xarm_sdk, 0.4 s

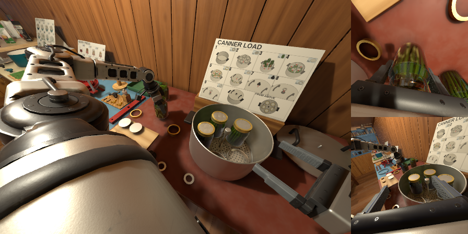R 358 5 252, 17 97 -18, 99 -17 0, 105. L 377 510 83, 25 -8 -97, 32 95 0, 79. Base. Head 49 45. Camera 94 62 518, 47 53 -70, 75 -66 0
right.set_servo_cartesian([357.8, 4.9, 252.3, -179.4, -79.8, 79.5])
right.set_gripper_position(815)
left.set_servo_cartesian([377.2, 509.8, 83.4, 179.8, 15.2, 161.3])
left.set_gripper_position(610)
base.move(0.0, 0.0, 0.0)
head.move(48.7, 44.7)

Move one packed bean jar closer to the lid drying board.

right.set_servo_cartesian([357.6, 4.4, 252.3, -179.5, -79.8, 79.6])
left.set_servo_cartesian([339.1, 515.2, 67.2, 180.0, 15.1, 161.3])
left.set_gripper_position(532)
base.move(0.0, 0.1, 0.0)
